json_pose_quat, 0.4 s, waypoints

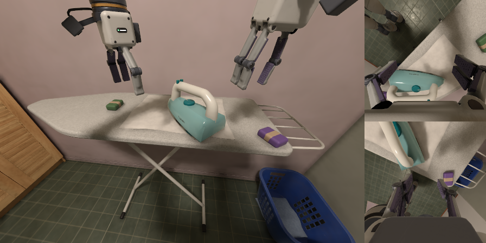R 453 -136 1074, 11 7 -99, 37 -93 -2, 58. L 461 169 1041, -1 0 -100, 74 68 -1, 120. Camera 153 6 1153, 82 6 -57, 7 -100 0
{"right": {"position": [0.453, -0.136, 1.074], "rotation": [0.024, -0.980, -0.190, -0.060], "gripper": 0.058}, "left": {"position": [0.461, 0.169, 1.041], "rotation": [0.002, -0.401, -0.916, 0.002], "gripper": 0.120}}

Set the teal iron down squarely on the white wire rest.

{"right": {"position": [0.505, -0.048, 1.077], "rotation": [0.042, -0.945, -0.307, -0.105]}, "left": {"position": [0.505, 0.183, 0.999], "rotation": [0.000, -0.600, -0.800, 0.002]}}
